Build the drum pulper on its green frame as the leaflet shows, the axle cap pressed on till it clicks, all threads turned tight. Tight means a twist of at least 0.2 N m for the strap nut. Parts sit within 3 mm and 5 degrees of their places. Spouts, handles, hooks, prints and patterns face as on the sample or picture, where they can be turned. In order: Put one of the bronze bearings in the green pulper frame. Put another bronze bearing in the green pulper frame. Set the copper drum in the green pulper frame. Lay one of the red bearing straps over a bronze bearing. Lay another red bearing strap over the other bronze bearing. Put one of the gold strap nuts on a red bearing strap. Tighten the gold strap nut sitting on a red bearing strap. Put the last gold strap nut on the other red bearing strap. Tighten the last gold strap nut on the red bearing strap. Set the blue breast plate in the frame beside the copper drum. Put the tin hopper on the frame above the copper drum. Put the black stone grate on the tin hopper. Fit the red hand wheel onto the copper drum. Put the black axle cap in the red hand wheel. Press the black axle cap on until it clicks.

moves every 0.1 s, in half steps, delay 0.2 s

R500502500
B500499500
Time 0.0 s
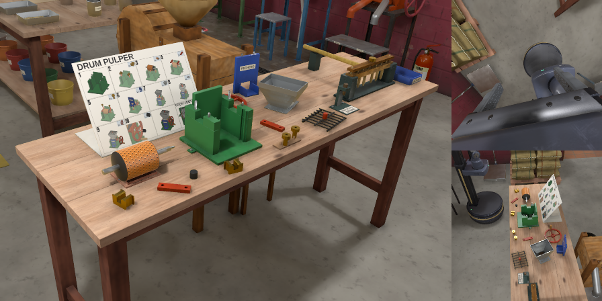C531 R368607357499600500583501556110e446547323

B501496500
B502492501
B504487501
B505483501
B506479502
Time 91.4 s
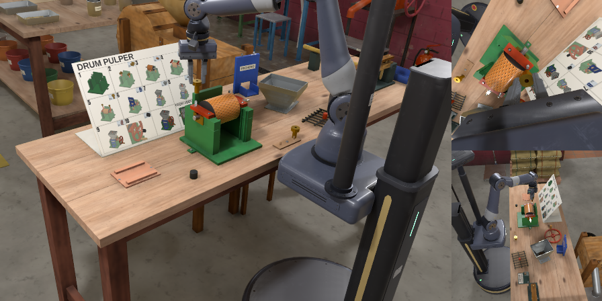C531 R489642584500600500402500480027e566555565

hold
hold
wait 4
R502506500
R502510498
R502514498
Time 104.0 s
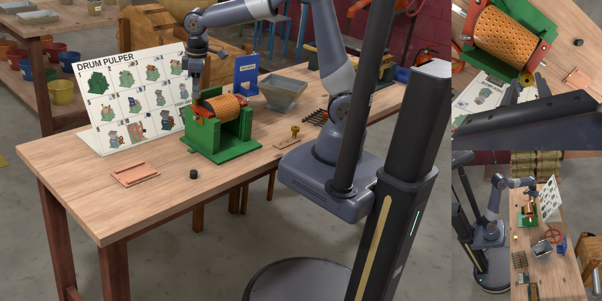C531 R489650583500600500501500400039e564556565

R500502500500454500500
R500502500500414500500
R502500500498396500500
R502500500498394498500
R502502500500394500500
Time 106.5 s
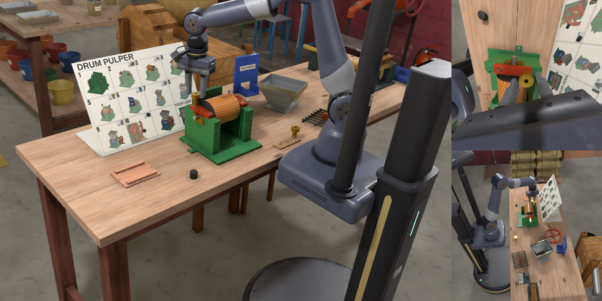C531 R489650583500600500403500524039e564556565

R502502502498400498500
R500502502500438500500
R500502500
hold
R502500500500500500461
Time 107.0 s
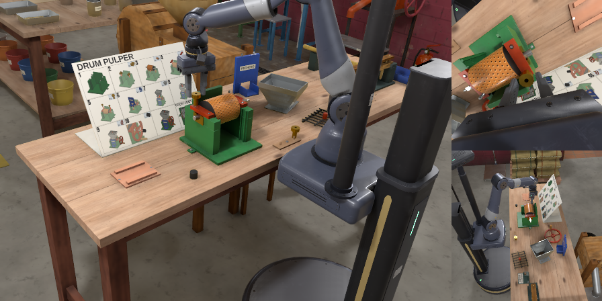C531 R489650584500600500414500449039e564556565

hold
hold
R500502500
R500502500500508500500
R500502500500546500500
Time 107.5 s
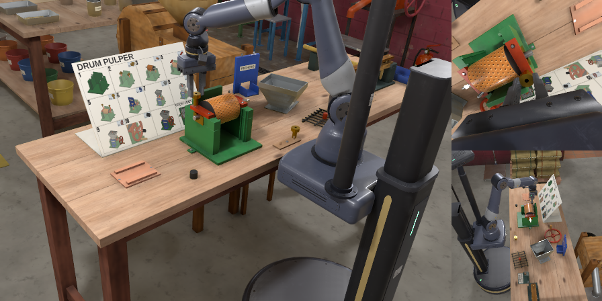C531 R489650583500600500415500448027e564556565

R500502500500584500500
R500502500502604500500
R500502500502608500500
R500502500502610500500
R500502500502610500500
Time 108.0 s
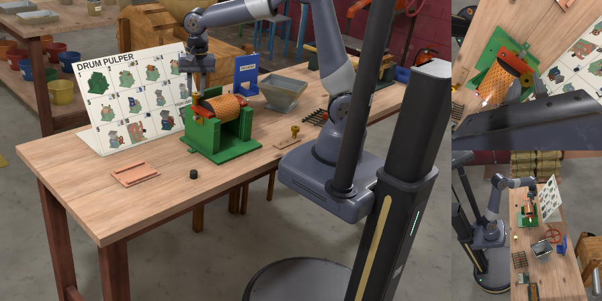C531 R489650583500600500400500497027e564556565

R500502500502608500500
R498502500502610500500
R498502500502610500500
R498502500502610500500
R498502502504608500500
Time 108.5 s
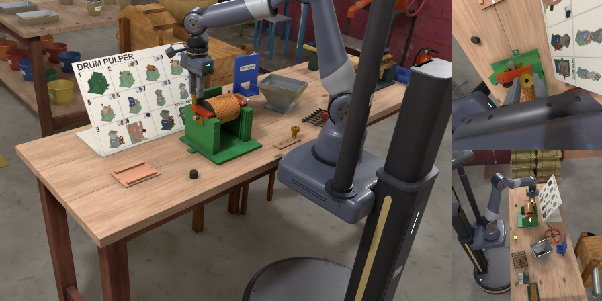C531 R489650583500600499454501589027e564556565

R498502502504608500500
R498502502504608500500
R498502502504610500500
R498502502504608500500
R498502502504608498500
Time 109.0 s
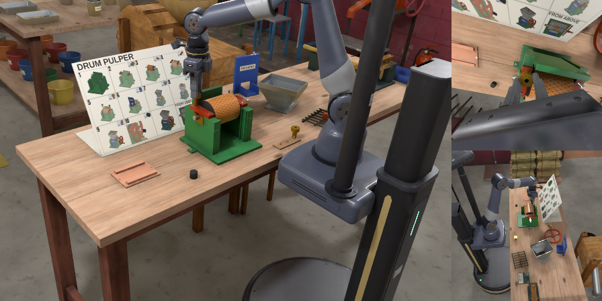C531 R489650583500600499550501587027e564556565

R498502502504606498500
R498502502504610498500
R498502502504608498500
R500502502502608498500
R500502502502608498500
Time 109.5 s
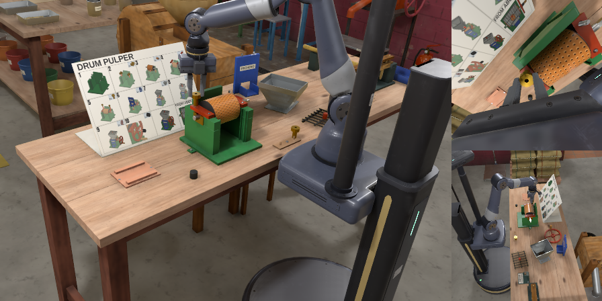C531 R489650583499600499600501504027e564556565

R500502502502610498500
R500502502500606498500
R500502502500608498500
R500502502500610498500
R500502502500600498500
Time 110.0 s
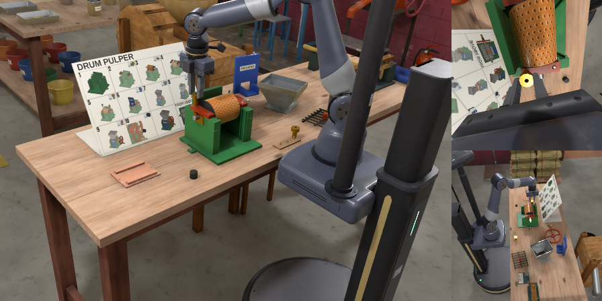C531 R489650583500600500566500425027e564556565

R500502502500564500500
R500502502500526500500
hold
hold
R500502502500500500512
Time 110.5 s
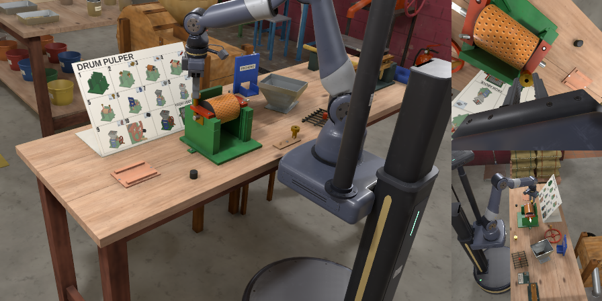C531 R489650583500600500502500400027e564556565

hold
hold
hold
R502502500500492500500
R502502500500454500500
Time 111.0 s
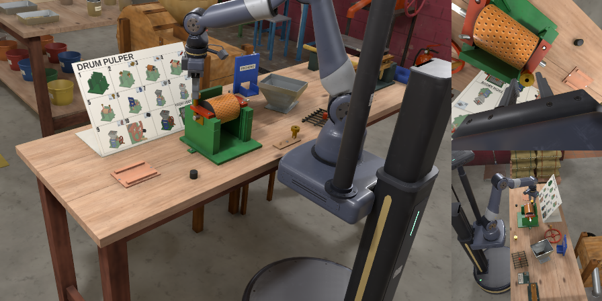C531 R489650583500600500501500400039e564556565

R502502500500414500500
R502502500500396500500
R500500500500392498500
R500500500500392498500
R502502500498392500500
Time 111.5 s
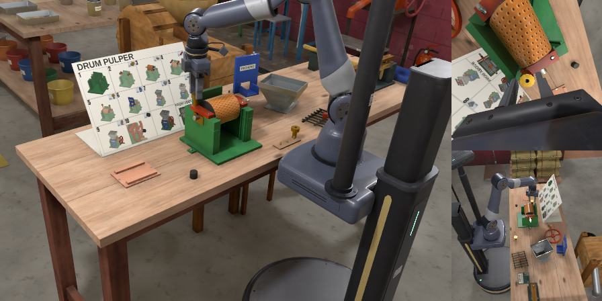C531 R489651583500600500560500420039e564556565

R502502500498392500500
R500502502498392500500
R500502500500394500500
R502502500500392500500
R502502500498392500500
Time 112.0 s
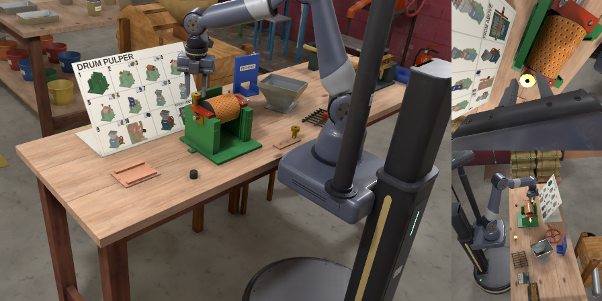C531 R489650583500600500600500508039e564556565

R502502502498390498500
R502500500500394500500
R500500500500392500500
R500502500500392500500
R500502500498394500500
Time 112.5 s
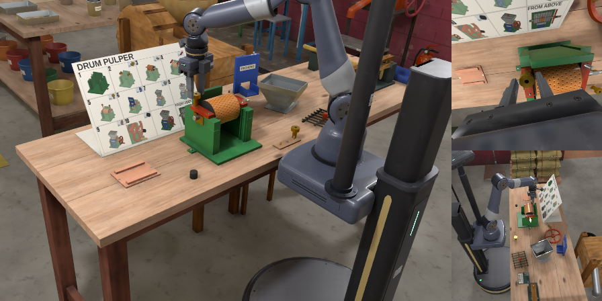C531 R489650583500600500555500583039e564556565

R502502500498394500500
R502502502500392500500
R502502500500392500500
R500500500500390500500
R500500500500392500500
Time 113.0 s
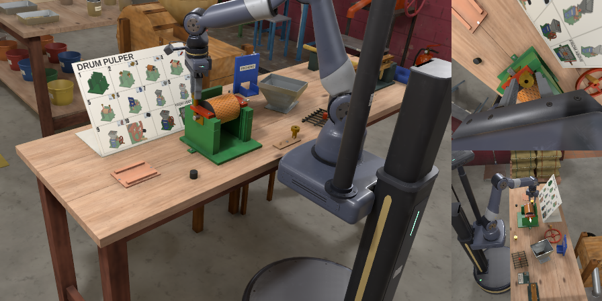C531 R489651583500600500460500592039e564556565

R502502500500392498500
R502502500500394498500
R500502500498394500500
R502502500498392500500
R502502502500400500500
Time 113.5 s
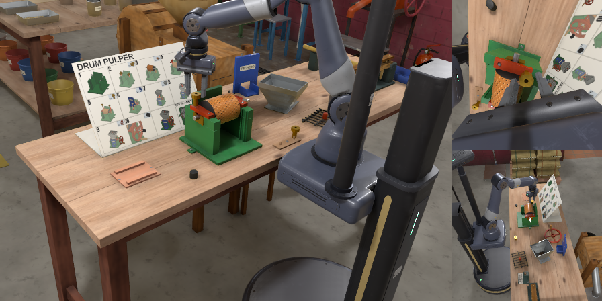C531 R489650583501600500400501504039e563556565

R500502502500438500500
R500502500500478500500
hold
R502500500500500500461
hold
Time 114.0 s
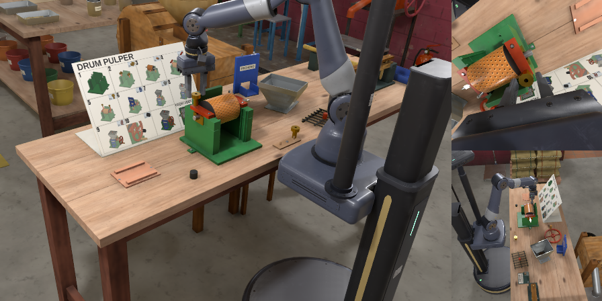C531 R489651583500600500415501448039e563556565

hold
hold
R500502500500508502500
R500502500500546502500
R500502500500584502500
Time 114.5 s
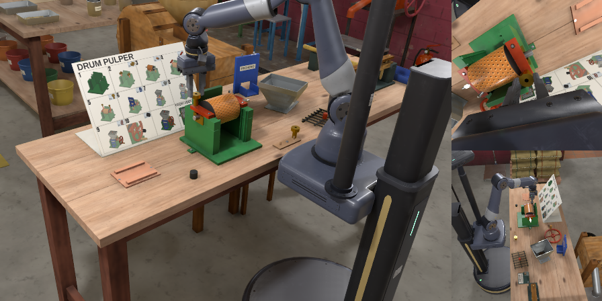C531 R489650583501600500414501449029e564556565

R500502500500604502500
R500502500502606502500
R500502500502608502500
R500502500502608502500
R498502500502608502500
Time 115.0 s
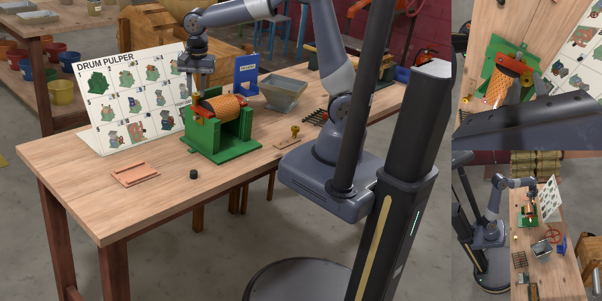C531 R489650583501600500402501518029e563556565

R498502500502608502500
R498502500502606502500
R498502500504608502500
R498502500504610500500
R498502502504608500500
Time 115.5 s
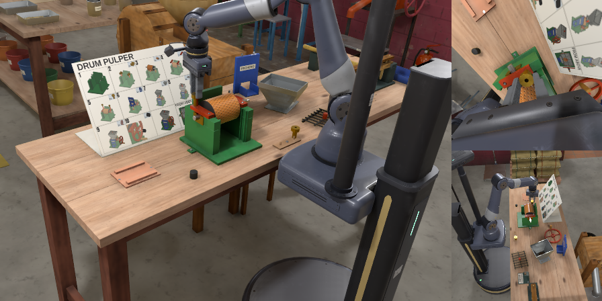C531 R490650583501600499462501593029e564556565

R498502502504606500500
R498502502506608499500
R498502502506608499500
R498502502506610497500
R498502502504610498500
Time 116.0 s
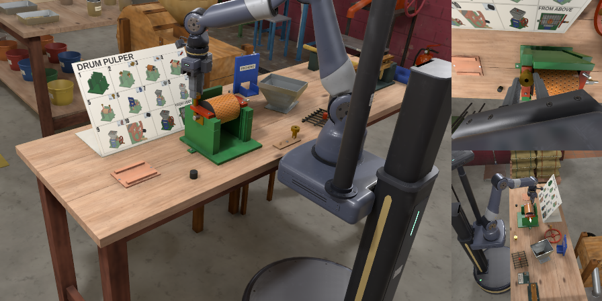C531 R489650583500600498566502575029e564556565

R498502502504610498500
R498502504504606498500
R498502504504606496500
R500502504502606496500
R500502504502606498500
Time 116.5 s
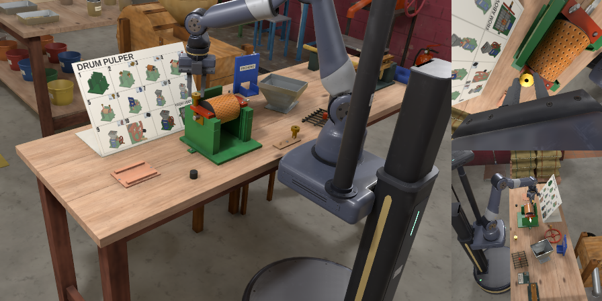C531 R489651583499600499600501493029e564556565

R500502502500608498500
R500502502500610498500
R500502502500606498500
R500502502500602498500
R500502502500562498500
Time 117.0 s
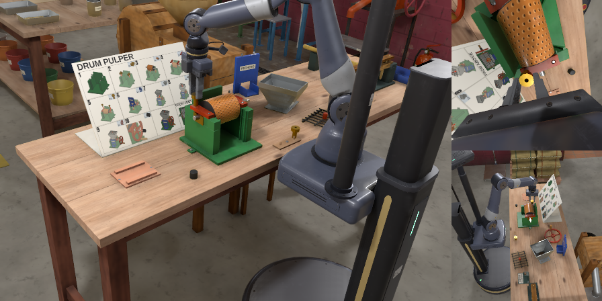C531 R489651583499600500549500413029e564556565

hold
R502502502500504500500
R502502502500500500500
hold
R502502502500498500510
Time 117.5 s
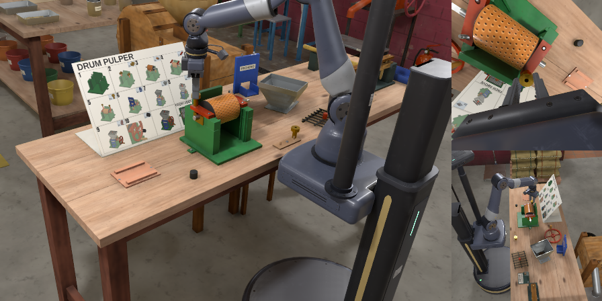C531 R489651583500600500501500400029e564556565

hold
R500502502500500500500
R500502500
R502502500500492500500
R502502500500454500500
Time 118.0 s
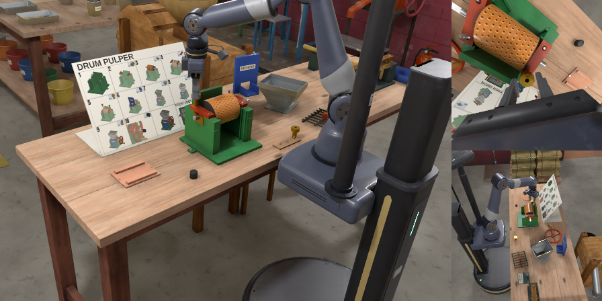C531 R489651584500600500502500400039e563556565

R500502500500416500500
R500502500500398500500
R502500500498394500500
R502500500498392500500
R502502500500392500500
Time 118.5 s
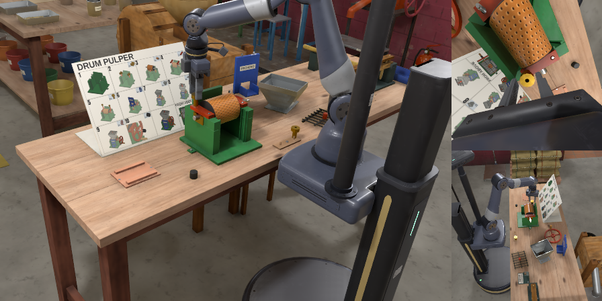C531 R489651583500600500560500420039e564556565

R502502500500394500500
R500502500498392498500
R500502502498394498500
R500502502500392500500
R502500500500392500500
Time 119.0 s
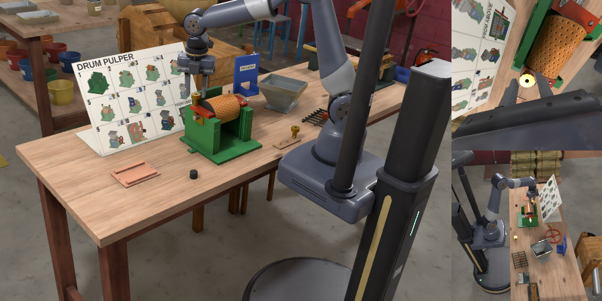C531 R489651583500600500600500498039e563556565

R502500500498392500500
R502502500498394500500
R502502500500390500500
R500502500500392500500
R500502500498392500500
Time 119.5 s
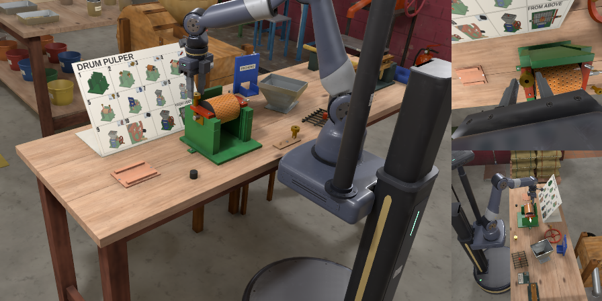C531 R489651583500600500555500583039e564556565

R502502500498394500500
R502502500500392500500
R500502502500390500500
R500502500500394500500
R502500500500392500500
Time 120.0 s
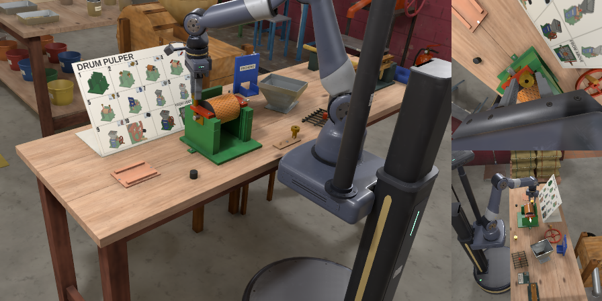C531 R489651583500600500459500591039e564556565

R502500500500394500500
R502502502500392498500
R500502500500392498500
R500502500498392500500
R502502500498398500500
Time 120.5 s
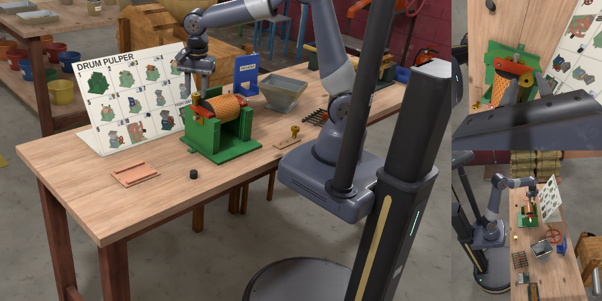C531 R489651583500600500401500514039e564556565

R502502502500436500500
hold
hold
R500500500500500500461
hold
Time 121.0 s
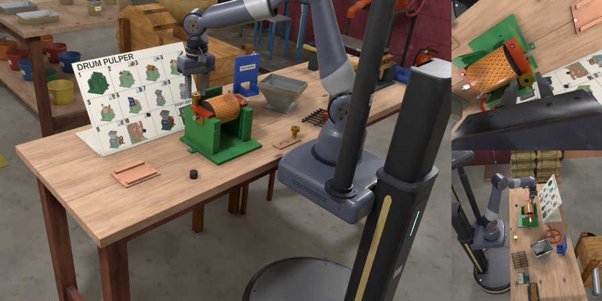C531 R489651583500600500415501448039e563556565

R502502500
hold
R502502500500508500500
R502502500500546502500
R500502500500584502500
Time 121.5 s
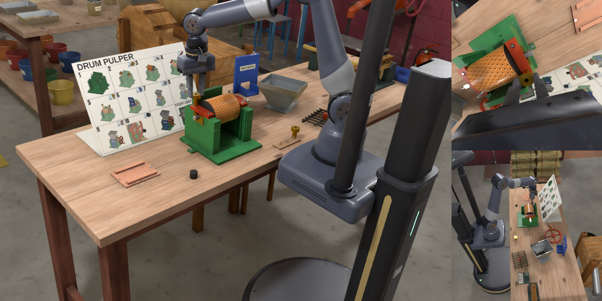C531 R489651584501600500415501448029e563556565

R500502498500602502500
R500502498500606502500
R500502498502608502500
R500502498502608502500
R498502498502606502500
